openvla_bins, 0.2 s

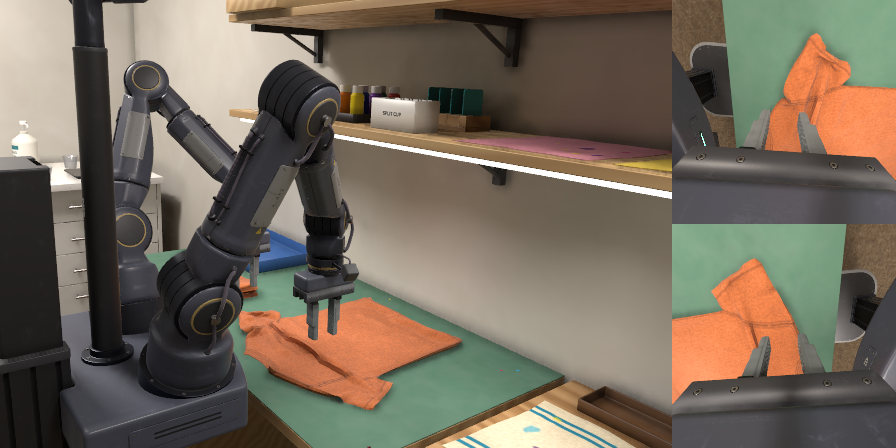R -25 204 1166, -4 97 24, -80 12 -58, 34. L -213 137 1412, -3 97 24, 81 -12 58, 35. Base. Camera 615, 4 -97 -24

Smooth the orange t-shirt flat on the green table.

123 130 132 128 123 127 80 130 131 123 130 134 129 81 128 128 128
